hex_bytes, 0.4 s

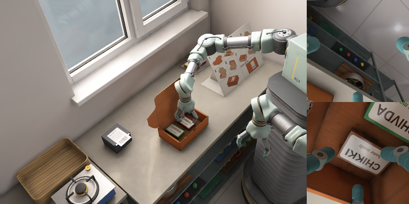R 35 1218 1093, 4 100 3, -70 0 71, 69, tips 0 -43 146, 37 21 146, -36 21 146. L 305 1068 770, 0 100 0, 42 0 -91, 113, tips 0 65 147, 56 -32 146, -56 -32 146. Base. Camera 1291, -9 70 71, 99 13 0

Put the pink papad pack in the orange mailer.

5E57266737CF73681D7748007D180D82F8188077D381B805800800800800800800345800800800800800800800800800800800800
